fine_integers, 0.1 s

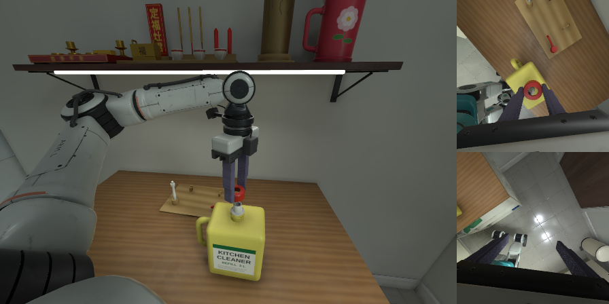R 386 -270 1152, 0 0 -100, 0 -100 0, 128. L 399 321 1048, 0 1 -100, 98 19 0, 48. Base. Head 47 25. Camera 133 67 1331, 62 66 -42, 73 -69 0
38564,-26960,115209,31409,-14,5,12800,39919,32105,104801,-19931,-24240,-140,4806,0,0,0,8158,4295

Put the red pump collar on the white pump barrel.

38571,-26946,115217,31414,-13,10,12800,39280,29793,104697,-19948,-24254,23,3807,-27,-5,2,8156,4295
